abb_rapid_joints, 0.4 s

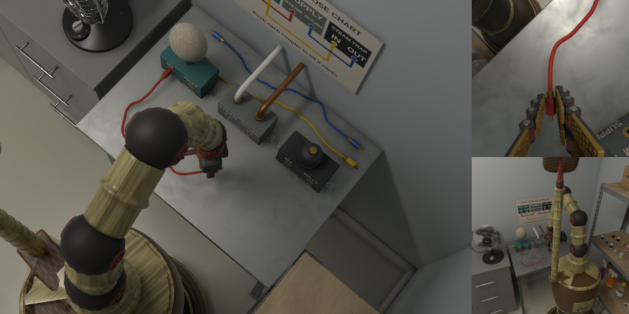R joints -12 12 42 108 -2 18 46, 442 88 900, -1 -1 -100, 52 85 -2, 17. Torso joints 311. Camera 88 -275 2681, 23 18 -96, 73 -69 5
MoveAbsJ [-12.5,12.1,41.9,108.1,-2.1,18.3,46.1], vmax, fine, tool0;
g_MoveTo 17.1;
Set_torso [311.2];

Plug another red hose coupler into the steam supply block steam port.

MoveAbsJ [-17.3,18.6,39.0,99.6,0.2,22.7,17.2], vmax, fine, tool0;
g_MoveTo 0.0;
